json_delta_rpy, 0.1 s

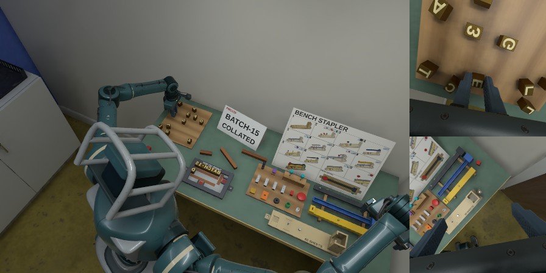R 530 -517 384, 29 -5 -96, -20 -98 -1, 110. L 493 472 35, 1 0 -100, -87 -50 -1, 21. Base. Camera -37 -395 1203, 38 45 -81, 76 -65 1

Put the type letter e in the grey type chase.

{"left": {"position": {"x": -0.4, "y": -0.4, "z": 6.5}, "grip": 0.00}}
